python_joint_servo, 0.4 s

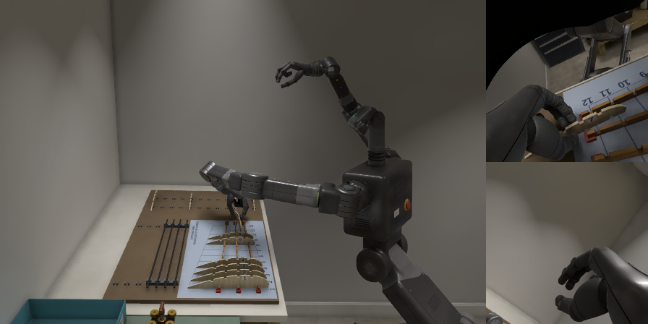R joints 133 21 -57 77 -93 61 -156, 477 45 597, 46 54 -71, 46 54 71, 14, tips 15 32 125, 23 62 125, 7 61 125, -10 40 66, -22 40 59. L joints 102 28 -105 46 135 -109 -106, 525 238 46, -21 9 -97, 66 75 -7, 14, tips 15 -32 124, 24 -61 126, 6 -61 125, -10 -40 66, -21 -39 59. Torso joints 196. Base. Camera -537 1525 820, 60 -74 -31, -77 -64 4
right.servo_j([2.325, 0.360, -0.991, 1.343, -1.623, 1.069, -2.718])
right.gripper.move(0.014)
right.move_thumb(0.015, 0.032, 0.125)
right.move_index(0.023, 0.062, 0.125)
right.move_middle(0.007, 0.061, 0.125)
right.move_ring(-0.010, 0.040, 0.066)
right.move_little(-0.022, 0.040, 0.059)
left.servo_j([1.774, 0.482, -1.829, 0.801, 2.363, -1.907, -1.858])
left.gripper.move(0.014)
left.move_thumb(0.015, -0.032, 0.124)
left.move_index(0.024, -0.061, 0.126)
left.move_middle(0.006, -0.061, 0.125)
left.move_ring(-0.010, -0.040, 0.066)
left.move_little(-0.021, -0.039, 0.059)
torso.move(0.196)
base.move(0.000, 0.000, 0.000)

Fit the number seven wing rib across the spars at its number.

right.gripper.move(0.015)
right.move_thumb(0.015, 0.032, 0.124)
right.move_ring(-0.010, 0.041, 0.065)
right.move_little(-0.021, 0.040, 0.059)
left.gripper.move(0.003)
left.move_thumb(0.015, -0.036, 0.124)
left.move_index(0.024, -0.053, 0.125)
left.move_middle(0.006, -0.055, 0.125)
